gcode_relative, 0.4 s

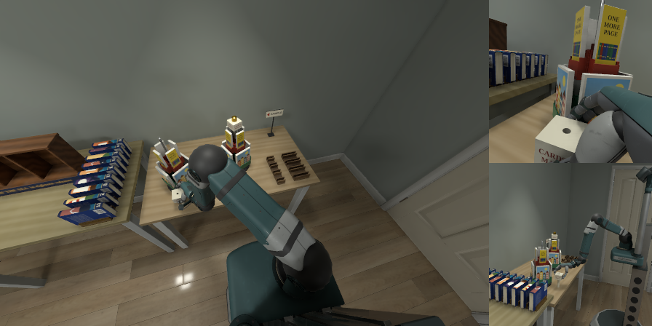R 487 439 102, 12 66 -74, 95 14 28, 56, tips 15 10 124, 21 82 125, 4 80 125. Base. Head -9 50. Camera 16 161 873, 63 -10 -77, -16 -99 0

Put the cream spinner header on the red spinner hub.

G91 G1 X-0.4 Y0.2 Z17.8 A0.0 B0.0 C0.0 S39.6
M100 (thumb) 0.5 6.6 -1.2
M100 (index) 0.0 -6.1 -0.7
M100 (middle) -0.1 -4.3 -1.2
